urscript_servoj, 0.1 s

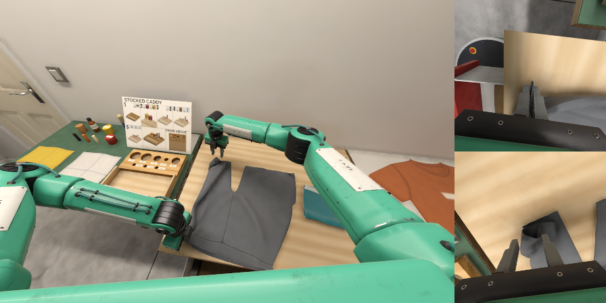R joints 77 5 -91 56 -100 82 77, 702 13 228, -1 -1 -100, -42 -91 1, 41. L joints 74 41 -115 136 54 -75 -5, 316 149 177, 0 -1 -100, 96 -29 1, 4. Torso joints 677. Base. Camera 137 -4 820, 70 -4 -71, -6 -100 0
servoj([1.3474, 0.0837, -1.5868, 0.9813, -1.7381, 1.4250, 1.3440]) # right
rq_move(161) # right
servoj([1.2902, 0.7179, -2.0155, 2.3654, 0.9451, -1.3085, -0.0855]) # left
rq_move(245) # left
set_torso([0.677])
set_base([0.000, 0.000, 0.0000])

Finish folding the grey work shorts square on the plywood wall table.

servoj([1.3153, 0.0816, -1.5916, 0.9722, -1.7542, 1.3936, 1.4456]) # right
servoj([1.2906, 0.7175, -2.0153, 2.3649, 0.9474, -1.3084, -0.0866]) # left
rq_move(246) # left
set_base([0.000, 0.000, 0.0003])
